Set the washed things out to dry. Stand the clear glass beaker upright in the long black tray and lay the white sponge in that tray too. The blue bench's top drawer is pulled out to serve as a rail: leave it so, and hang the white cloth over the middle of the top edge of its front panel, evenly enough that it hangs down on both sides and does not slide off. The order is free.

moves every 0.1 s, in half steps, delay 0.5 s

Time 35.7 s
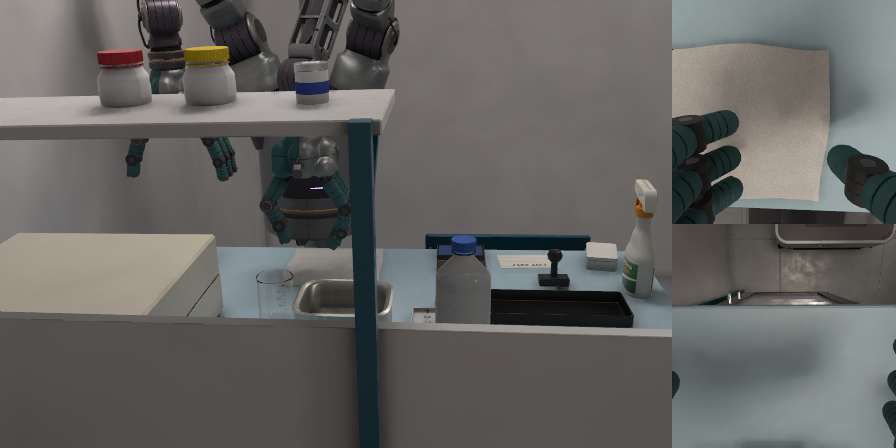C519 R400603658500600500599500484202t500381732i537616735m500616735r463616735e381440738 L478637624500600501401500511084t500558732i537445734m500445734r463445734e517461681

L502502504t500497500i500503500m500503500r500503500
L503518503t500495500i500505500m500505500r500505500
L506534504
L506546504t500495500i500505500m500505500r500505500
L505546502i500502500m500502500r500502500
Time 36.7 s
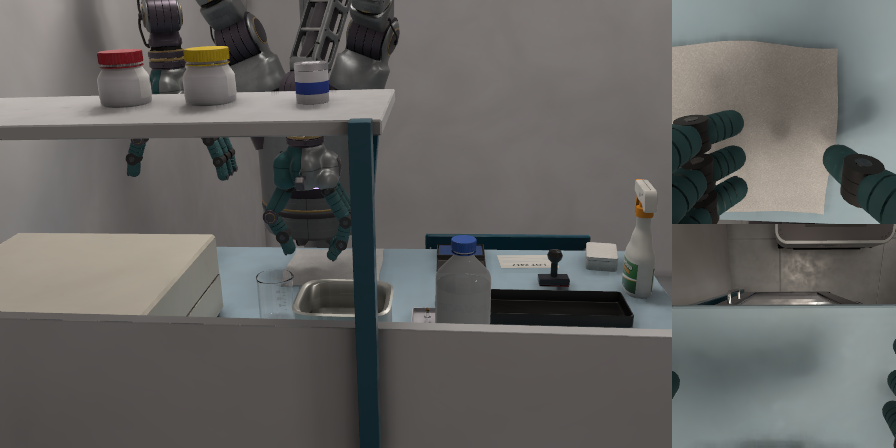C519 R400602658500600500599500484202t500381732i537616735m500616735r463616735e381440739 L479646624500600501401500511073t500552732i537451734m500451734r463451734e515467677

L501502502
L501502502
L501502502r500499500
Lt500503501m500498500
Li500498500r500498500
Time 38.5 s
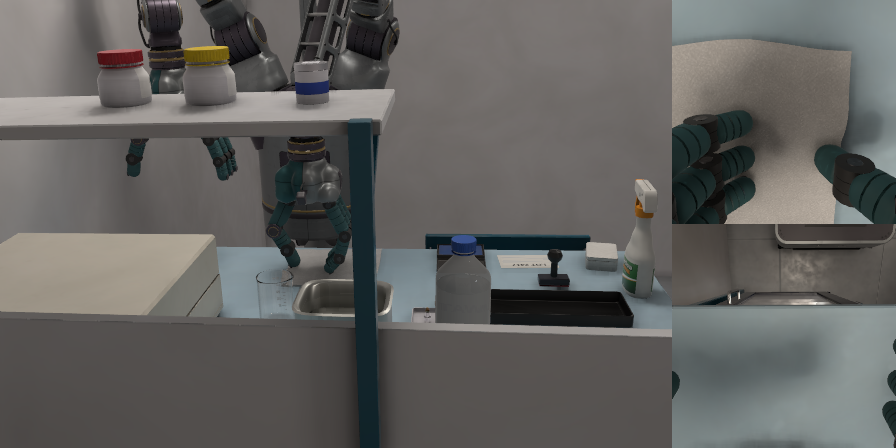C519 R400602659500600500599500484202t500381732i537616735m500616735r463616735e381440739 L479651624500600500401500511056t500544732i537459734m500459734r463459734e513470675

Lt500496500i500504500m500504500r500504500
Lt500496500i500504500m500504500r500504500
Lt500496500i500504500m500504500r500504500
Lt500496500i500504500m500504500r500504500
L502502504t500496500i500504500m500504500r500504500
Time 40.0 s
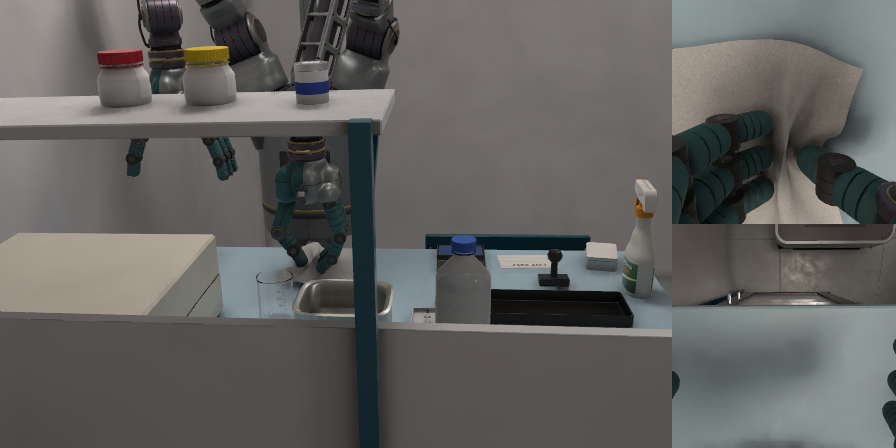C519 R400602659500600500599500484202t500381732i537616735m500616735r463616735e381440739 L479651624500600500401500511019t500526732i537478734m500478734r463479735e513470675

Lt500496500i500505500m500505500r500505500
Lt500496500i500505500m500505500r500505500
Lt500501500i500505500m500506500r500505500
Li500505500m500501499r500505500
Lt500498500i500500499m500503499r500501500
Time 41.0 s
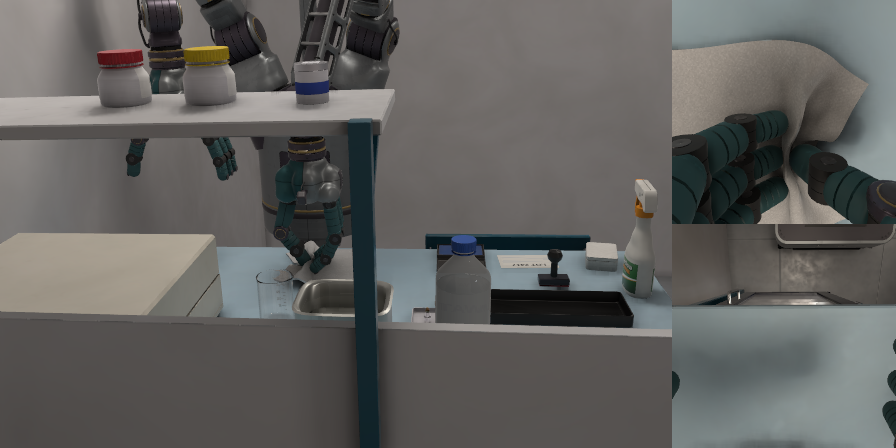C519 R400602659500600500599500484202t500381732i537616735m500616735r463616735e381440739 L479651624500600500401500511005t500521732i537493735m500488735r463494735e513470675

L501478502
L502458504
L501434502
L503418503500502500500
L501408502
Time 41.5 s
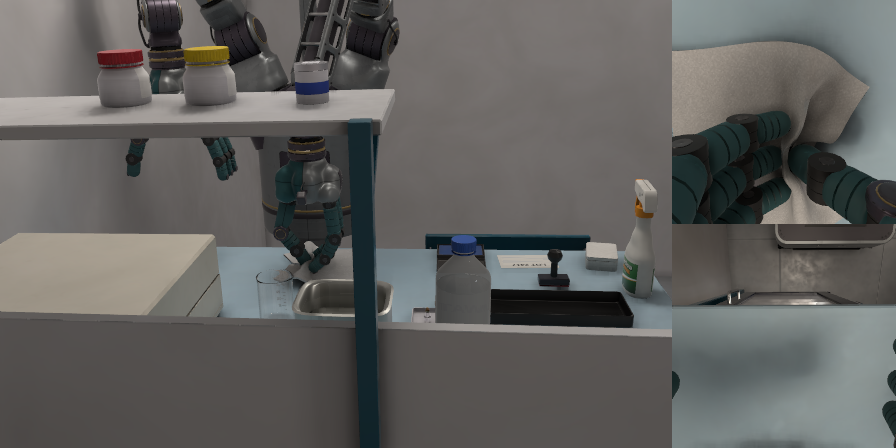C519 R400602659500600500599500484202t500381732i537616735m500616735r463616735e381440739 L479651624500600501401500511003t500519732i537494733m500487735r463496733e513470675

L501408502e532462532
L500408500
L503408501
L505408502
L514410507
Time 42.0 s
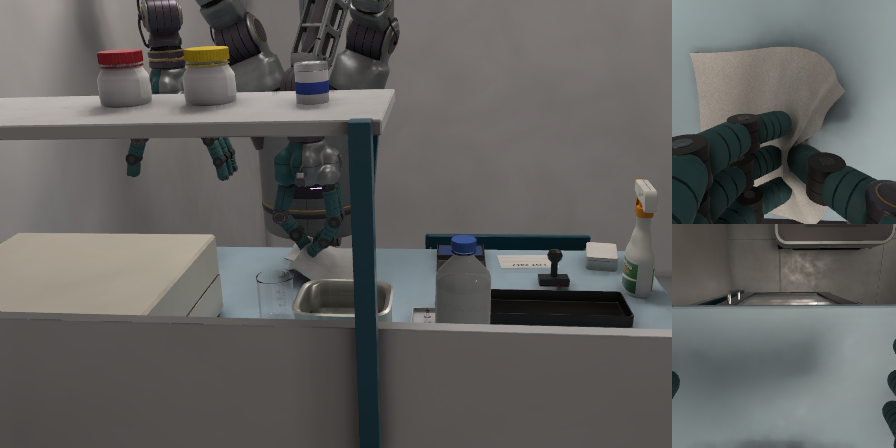C519 R400602659500600500599500484202t500381732i537616735m500616735r463616735e381440739 L479639624500600500401500511003t500518732i537495733m500487735r463496733e516462681

L535420515
L557434525503502501500
L580458532
L596480538
L605494543
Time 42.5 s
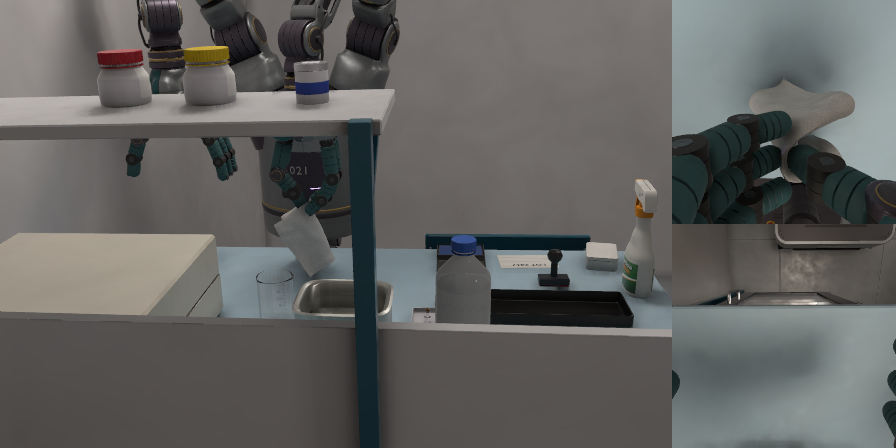C519 R400602659500600500599500484202t500381732i537616735m500616735r463616735e381440739 L480613624500600499401500512003t500518731i537495733m500487735r463496733e526447695

L605496543
L602496542
L602496542503502497500e552492532
L602498542
L602498542
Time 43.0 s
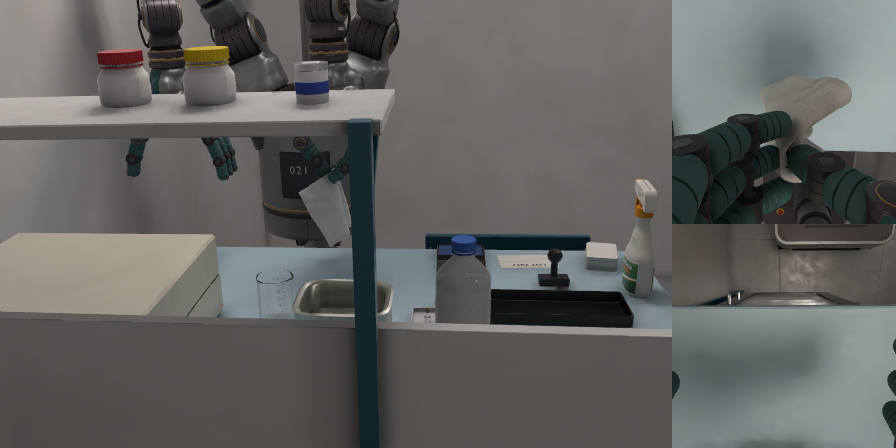C519 R400602659500600500599500484202t500381732i537616735m500616735r463616735e381440739 L498601632499600499401499513003t500518731i537495733m500487735r463496733e540439708

L602496542
L600496542
L601498544
L600498542
L601496540501500497500
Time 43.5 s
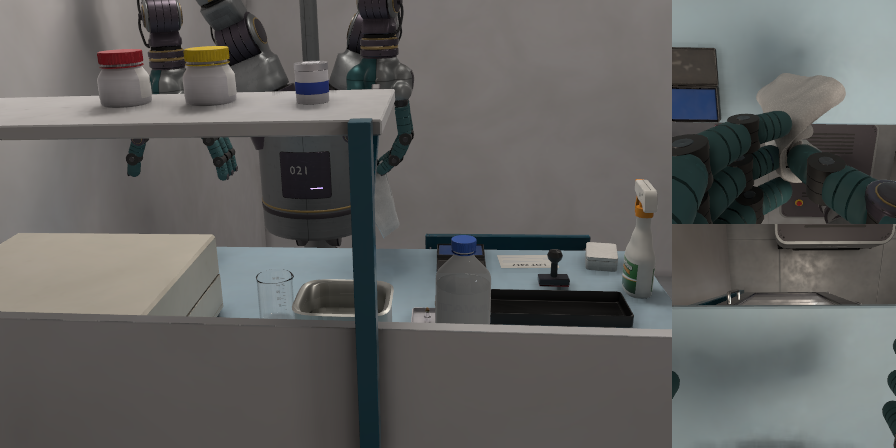C519 R401602659500600500599500484202t500381732i537616735m500616735r463616735e381440738 L526601643499600500401499514003t500518731i537495733m500487735r463496733e555435721

L601496540
L600498542
L600498542501500497500
L600502542
L600508542
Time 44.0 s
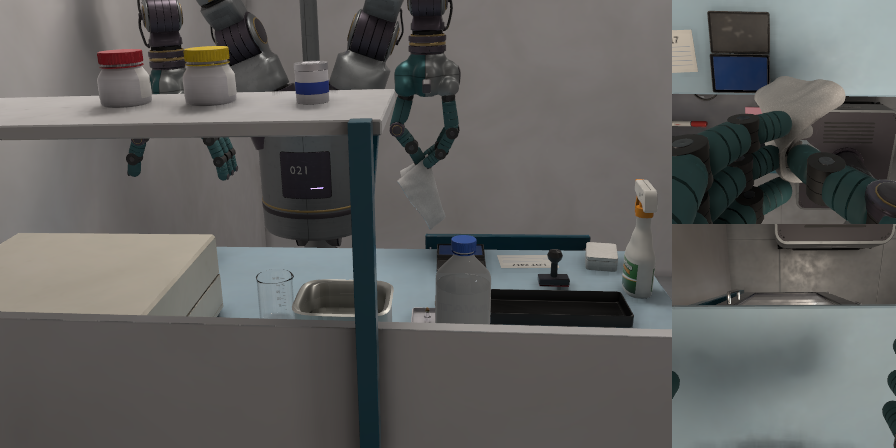C519 R401602659500600500599500484202t500381732i537616735m500616735r463616735e381440738 L553601654499600500401499514003t500518731i537495733m500487735r463496733e565433733

L598516541501500497500
L595522540
L595528540
L594534539
L590540538
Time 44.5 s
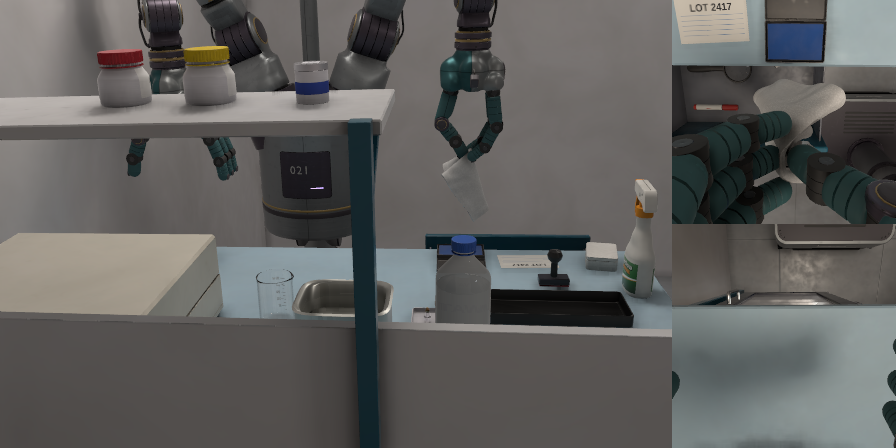C519 R401602659500600500599500484202t500381732i537616735m500616735r463616735e381440738 L581602666499600500401499515003t500518731i537495733m500487735r463496733e570432741

L587546537
L582546535500500496500
L574542532
L555530525
L537520518
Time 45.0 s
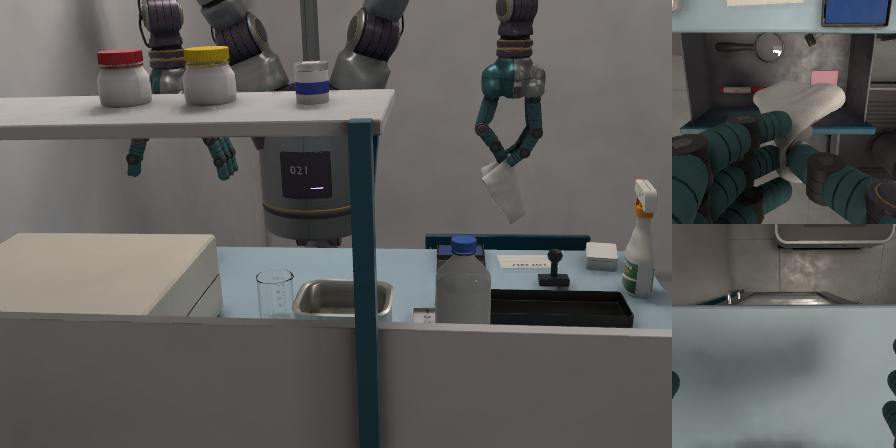C519 R401602659500600500599500484202t500381732i537616735m500616735r463616735e381440738 L607610676498600500401498515003t500518731i537495733m500487735r463496733e577436738

L518508510
hold
hold
hold
hold
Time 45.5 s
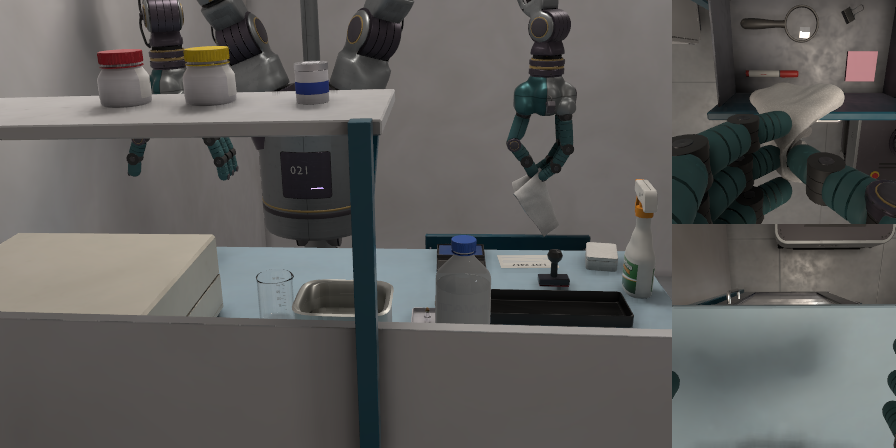C519 R401602658500600500599500484202t500381732i537616735m500616735r463616735e381440738 L625621684498600501401498515003t500518731i537495733m500487735r463496733e584442732

hold
hold
L495494502
hold
hold
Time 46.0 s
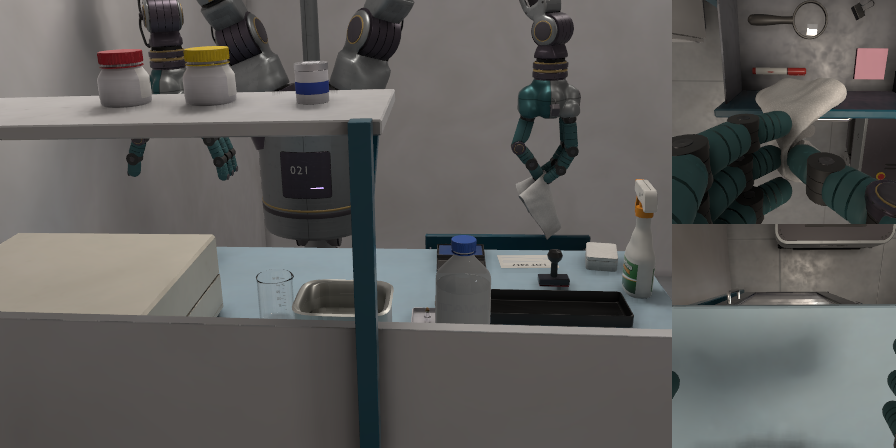C519 R401602658500600500599500484202t500381732i537616735m500616735r463616735e381440738 L628623685500600500401500515003t500518731i537495733m500487735r463496733e585443732

hold
hold
L491520509
L480542514
L463548515
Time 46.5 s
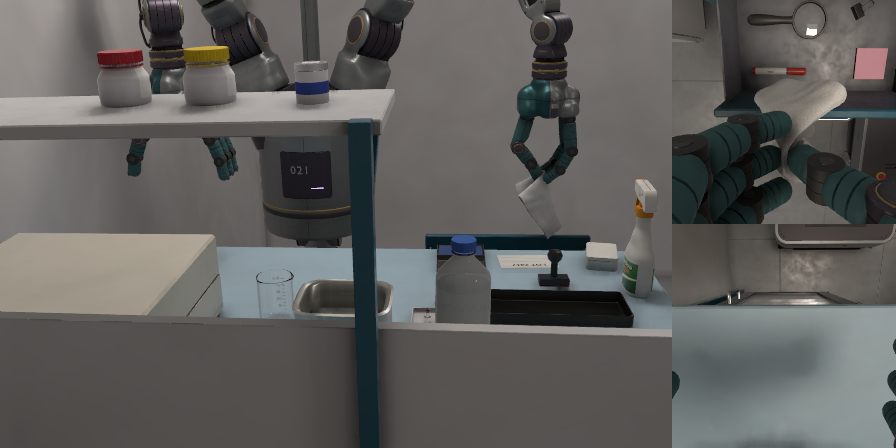C519 R401602659500600500599500484202t500381732i537616735m500616735r463616735e381440738 L627622685500600500401500515003t500518731i537495733m500487735r463496733e584443732

L451538513
L445534514
L448538512
L464548508
L478556505
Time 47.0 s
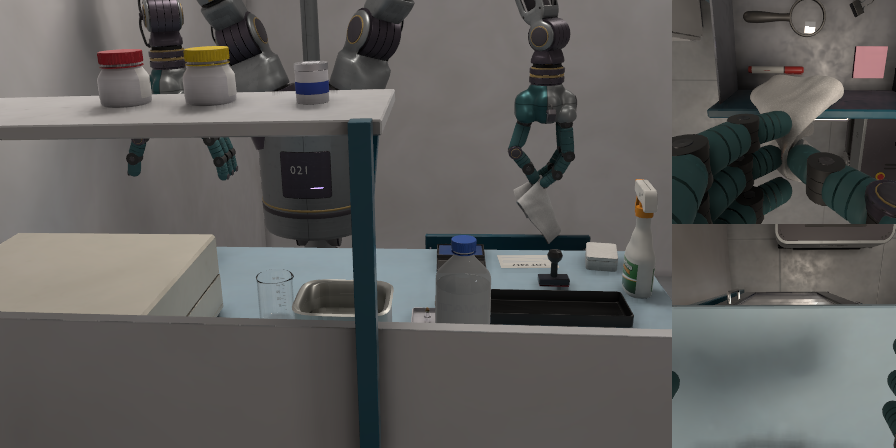C519 R401602659500600500599500484202t500381732i537616735m500616735r463616735e381440738 L624629686500600501401500515003t500518731i537495733m500487735r463496733e586446728

L476558506
L468552508
L455540512
L444530512
L447524513
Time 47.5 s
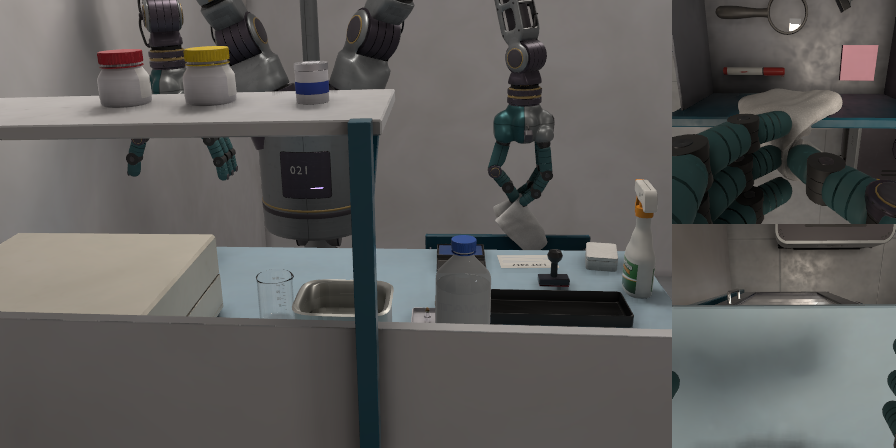C519 R401602659500600500599500484202t500381732i537616735m500616735r463616735e381440738 L613640688501600500401501515003t500518731i537495733m500487735r463496733e586449721

L458520510
L476510506
hold
hold
hold
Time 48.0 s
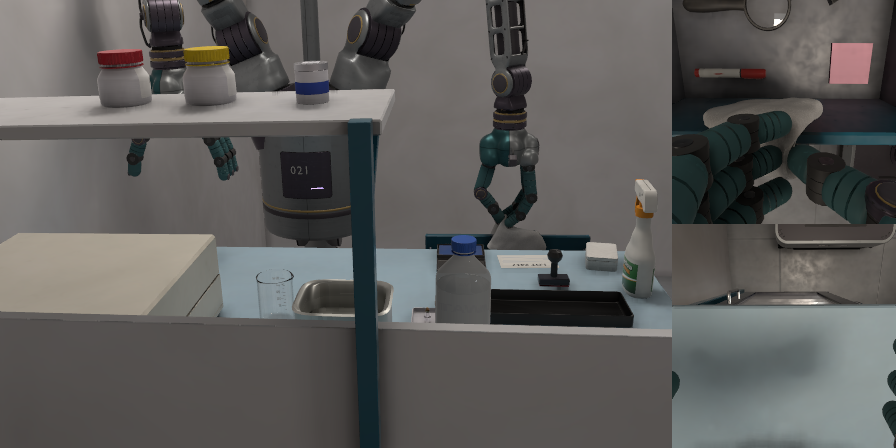C519 R401602659500600500599500484202t500381732i537616735m500616735r463616735e381440738 L602654690500600500401500515003t500518731i537495733m500487735r463496733e586459708

hold
hold
hold
hold
hold
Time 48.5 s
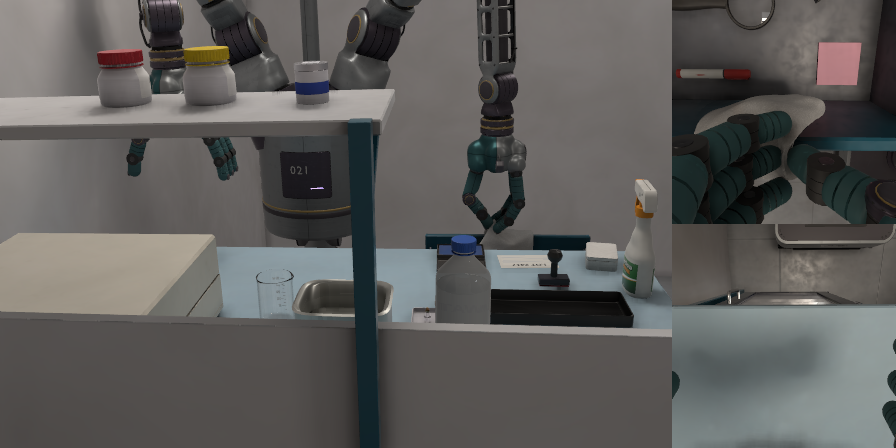C519 R401602659500600500599500484202t500381732i537616735m500616735r463616735e381440738 L598657691500600500401500515003t500518731i537495733m500487735r463496733e585460706

hold
hold
hold
hold
hold
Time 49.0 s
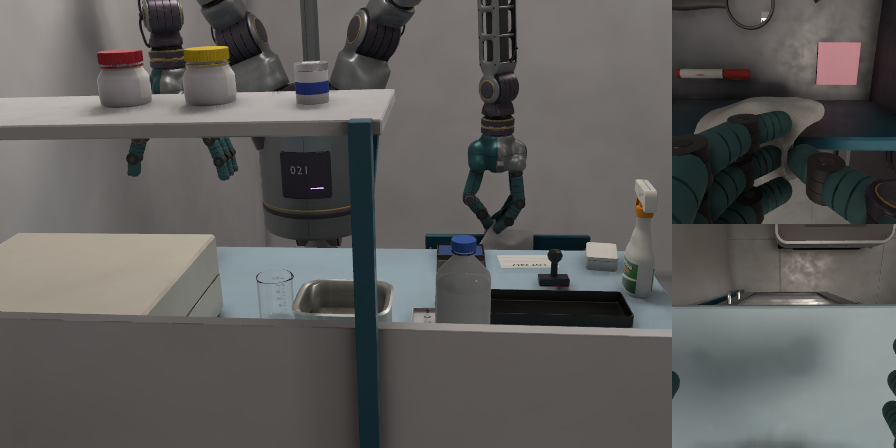C519 R401602658500600500599500484202t500381732i537616735m500616735r463616735e381440738 L598657691500600501401500515003t500518731i537495733m500487735r463496733e586460706

hold
hold
L498496501t500493497i500499500r500499500
Lt500508501i500483504m500490501r500483504
L498494501t500535503i500463505m500464502r500452505
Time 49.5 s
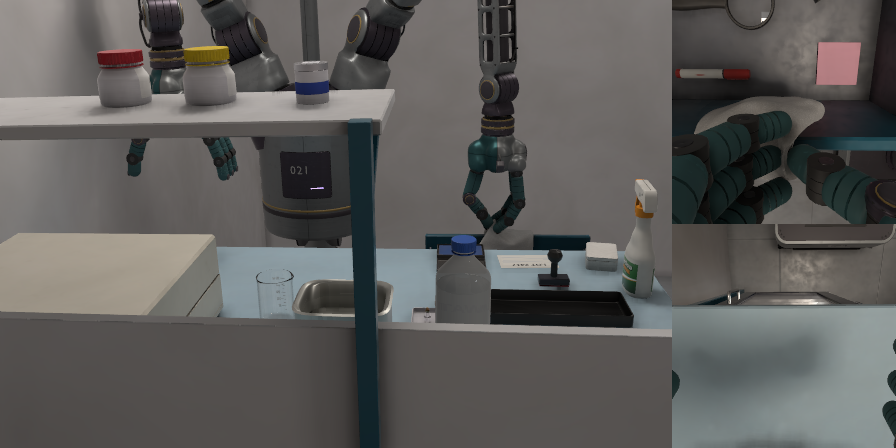C519 R401602658500600500599500484202t500381732i537616735m500616735r463616735e381440738 L598657691500600501401500515003t500518731i537495733m500487735r463496733e586460706

L499492503t500556501i500443503m500442500r500445503
Lt500548500i500456500r500448498
L499490503t500533498m500470497
L497466503500490500500t500515498i500481497r500483497
L498436501500480500500
L501410497497472499500
L503402492497466499500i500497499r500499500e455432560
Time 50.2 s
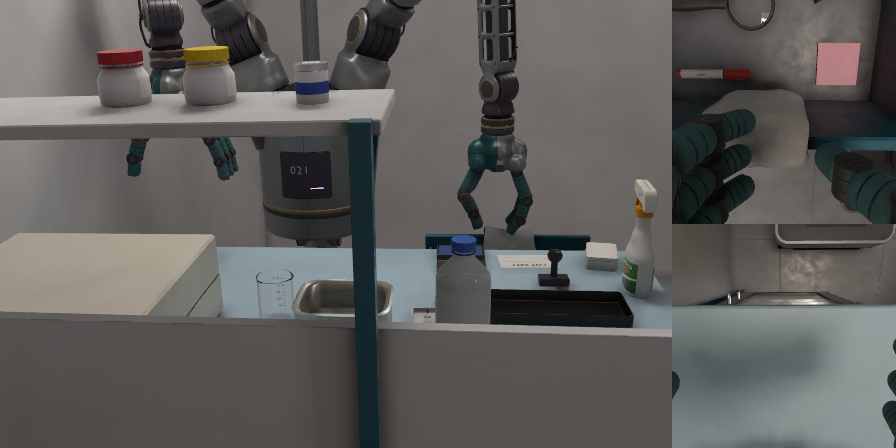C519 R401602659500600500599500484202t500381732i537616735m500616735r463616735e381440738 L598656691500600500401500515098t500563734i537443738m500437737r463441737e585459707

L510410478500462500500e458448548
L521426460500462500500
L532448439500462500500
L539466425499462498500
L546484411501464497500
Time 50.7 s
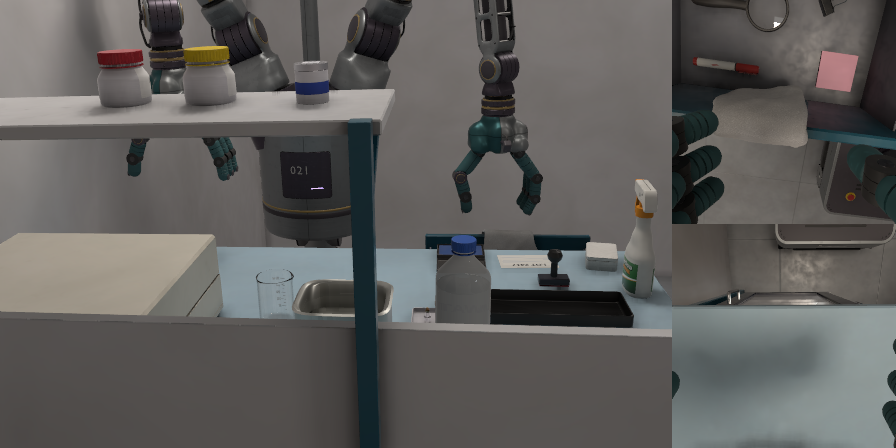C519 R401602658500600500599500484202t500381732i537616735m500616735r463616735e381440738 L598642690501600499400501498124t500577732i537425735m500425735r463425734e580449714

L549496403499466498500
L552502402497466499500
L553504404497464497500
L552502402496464495500
L550502403496466495500
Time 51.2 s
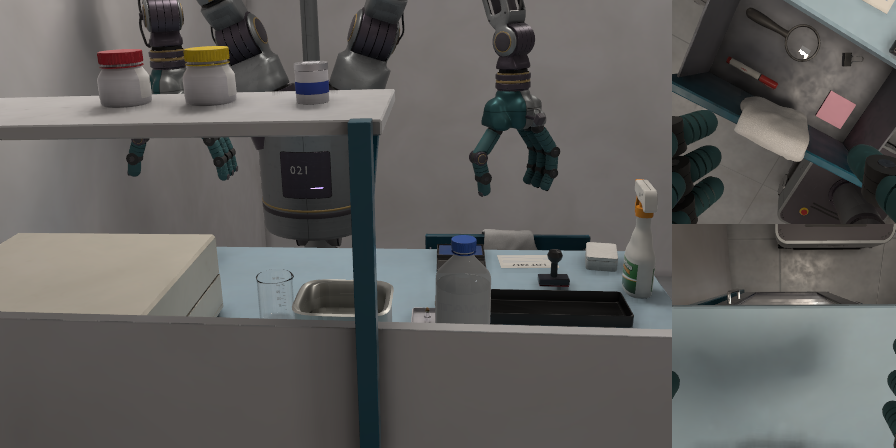C519 R401602658500600500599500484202t500381732i537616735m500616735r463616735e381440738 L607627673502600499409501459124t500578732i537425734m500425735r463424734e571443718

L550504403494466496500
L550506403493466494500
L553506404493466494500
L551506404494466496500
L548508408494466496500
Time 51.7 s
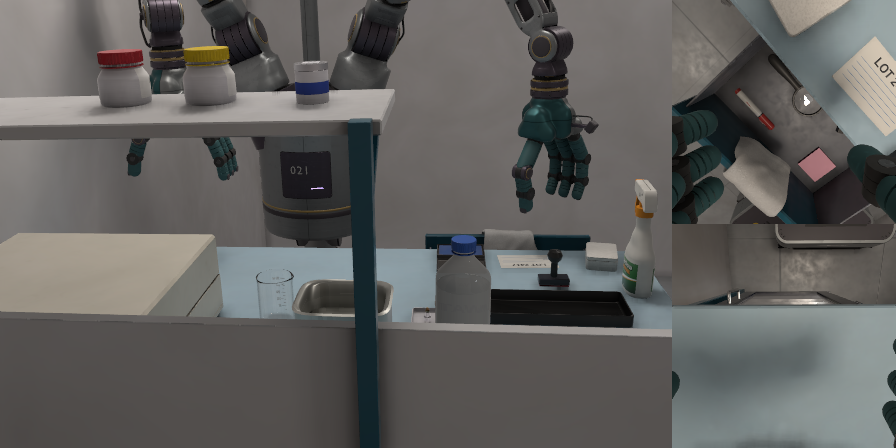C519 R401602659500600499599500484202t500381732i537616735m500616735r463616735e381440739 L621628649502600500425502433124t500578732i537425734m500425735r463424734e570453702

L544512417495468494500
L530522445495474494500
L514530474494482496500
L506520493494490496500
L502504504
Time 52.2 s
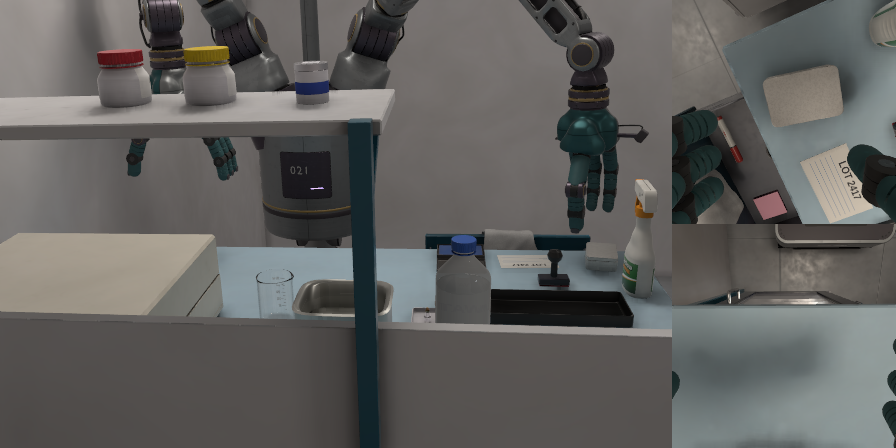C519 R401602658500600499599500484202t500381732i537616735m500616735r463616735e381440739 L636631620504600500455502411125t500578732i537425734m500425735r463424734e569475681

hold
L498496505
L498498501t500497500i500503500m500503500r500503500
L499514507t500491500i500509500m500508500r500509500
L499530513t500488500i500512500m500512500r500512500
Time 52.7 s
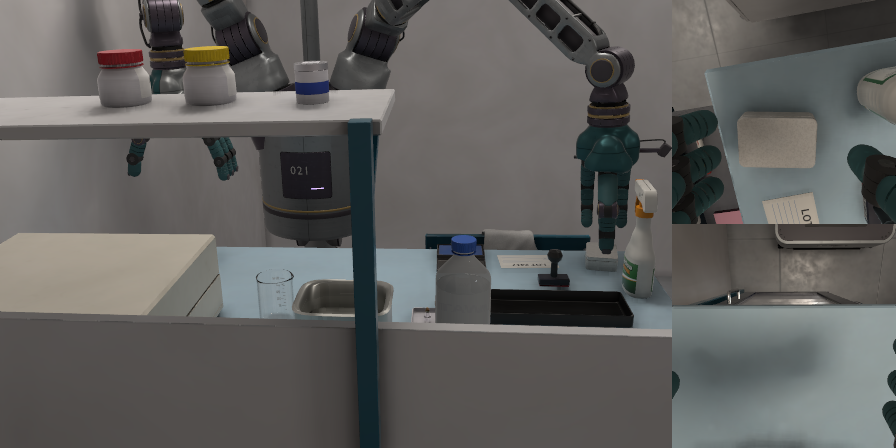C519 R401602659500600500599500484202t500381732i537616735m500616735r463616735e381440739 L641637612506600500469501405125t500578732i537425734m500425735r463424734e569485675

L498542516500502500500t500489500i500512500m500512500r500512500
L499544513t500489500i500512500m500512500r500512500
L497536508t500489500i500512500m500512500r500512500
L495526504t500489500i500512500m500512500r500512500
L499510503t500490500i500505500m500505500r500505500
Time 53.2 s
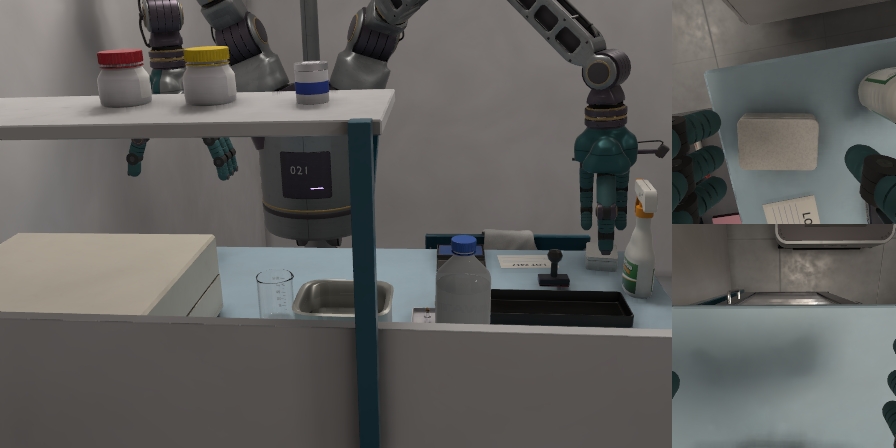C519 R401602658500600500599500484202t500381732i537616735m500616735r463616735e381440739 L641639613506600499469501405115t500573732i537430734m500430735r463430734e569484675

L499502503t500495500i500505500m500505500r500505500
Lt500495500m500504500
Lt500497499i500501500m500502500r500502500
Lt500493499i500503500m500504500r500503500
Lt500490498i500504499m500506499r500504499
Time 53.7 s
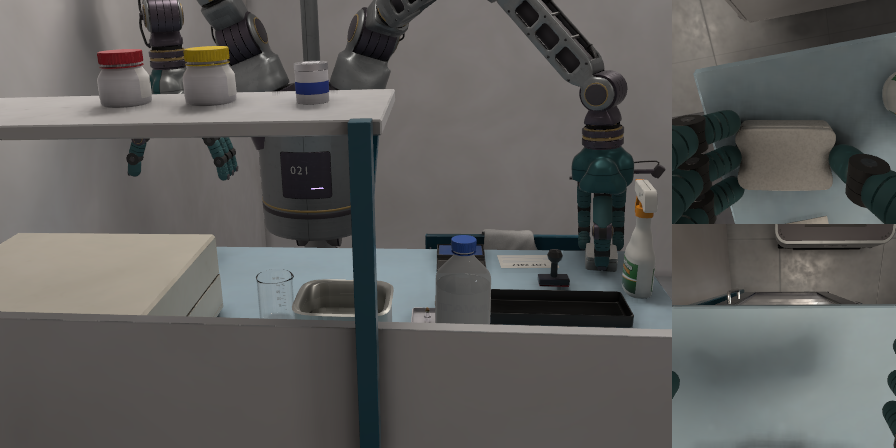C519 R401602659500600500599500484202t500381732i537616735m500616735r463616735e381440739 L641650614506600499468501405082t500557732i537448734m500447735r463448734e571490673

Li500505499r500505499
Lt500491498i500505499m500506499
Lt500492499m500506500r500504500
hold
L497492503498502501500t500496500i500502500
L495468502498510501500t500498500
L489440500500520500500t500499500r500501500
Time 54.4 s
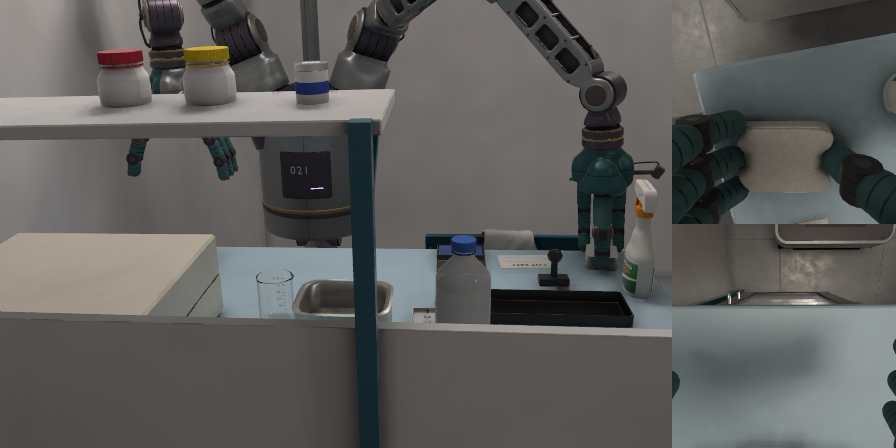C519 R401602659500600500599500484202t500381732i537616735m500616735r463616735e381440739 L641650614506600499468501405073t500550731i537453734m500449734r463452734e571491673

L469416490500528500500m500503499e489446525
L447408484500534500500t500499500
L427416474500536500500i500500501
L414428471503536501500t500499500m500502500
L408436467503536501500t500499500
L409438464503536501500t500499500
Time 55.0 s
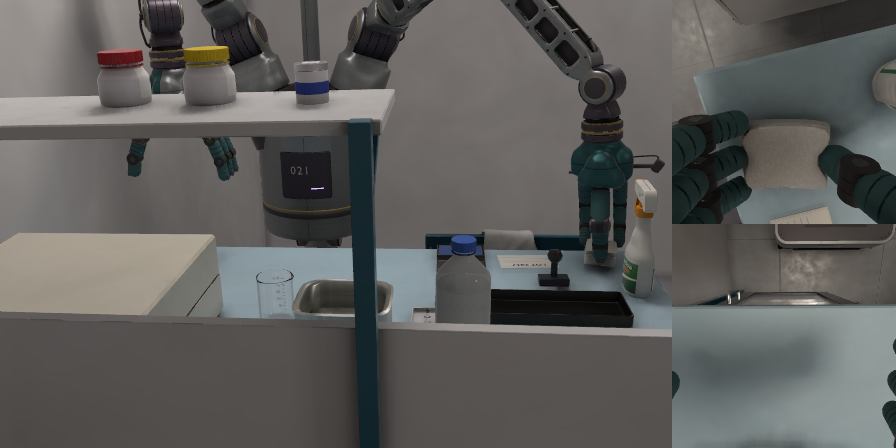C519 R401602658500600500599500484202t500381732i537616735m500616735r463616735e381440739 L639642614506600497458500409070t500550731i537455734m500452735r463454734e570482677

L411444459503536501500t500499500m500502500
L416450450503536501500
L423466441501538502500t500499500
L429482431501538502500r500500501
L441498419501538502500
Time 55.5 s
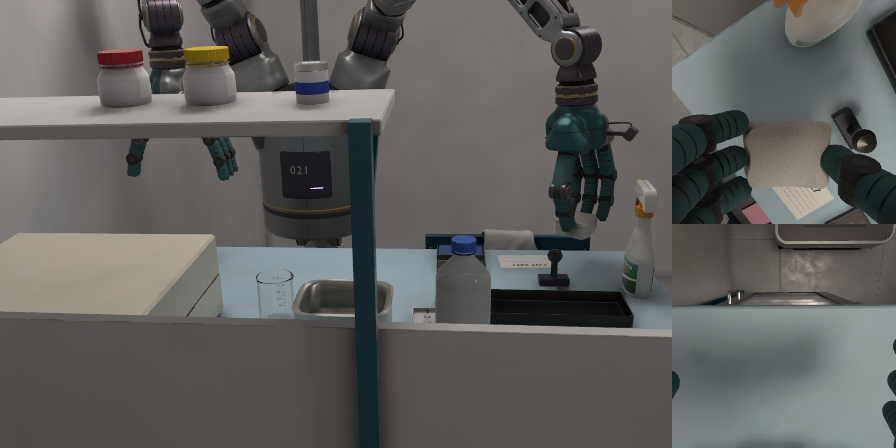C519 R401602658500600500599500484202t500381732i537616735m500616735r463616735e381440738 L621624607506600495433500426071t500551732i537454735m500451735r463454734e562469683

L450510409501538502500
L459524404498536501500
L465534404496534502500
L470542408496536502500
L475550415496536502500
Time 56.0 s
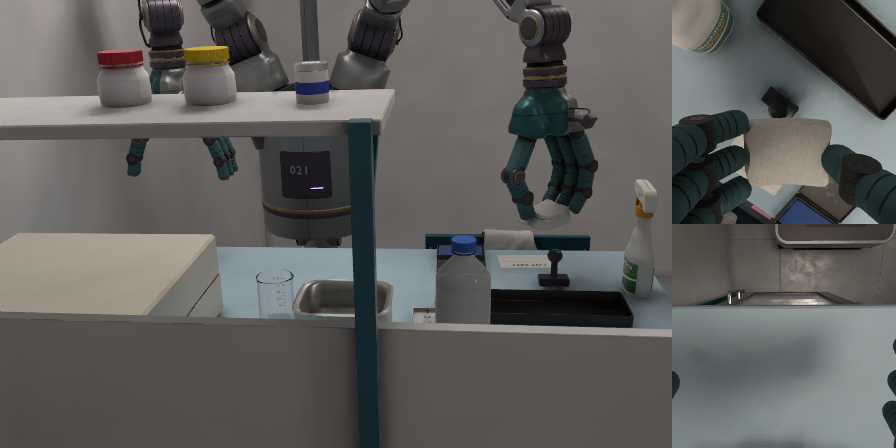C519 R401602659500600500599500484202t500381732i537616735m500616735r463616735e381439739 L598614589504600495410501457073t500552732i537454735m500451735r463453735e554469679

L481566434494536501500
L487576456494534501500
L495568478494526501500
L499548492494516501500
L500522500494508501500
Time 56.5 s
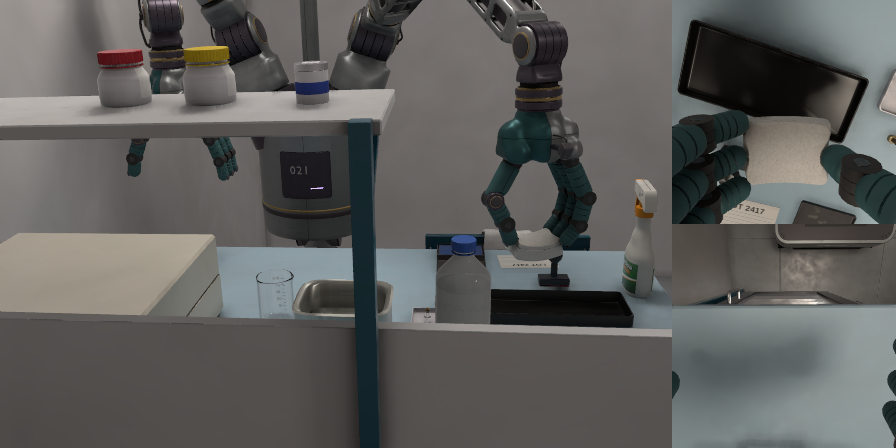C519 R401602658500600499599500485202t500381732i537616735m500616735r463616735e381439739 L589622566501600496401501488073t500552732i537454735m500451735r463453735e554490667

L502504504
hold
hold
L498494501
hold
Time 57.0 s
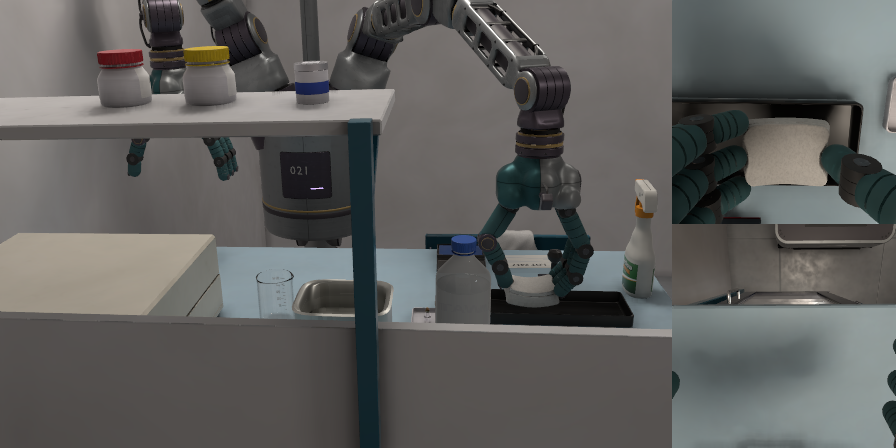C519 R401602658500600500599500484202t500381732i537616735m500616735r463616735e381439739 L586640555499600496401499516073t500552732i537454735m500451735r463453735e556513660

L498506505
L499522507
L499534507
L498534505
L497522503
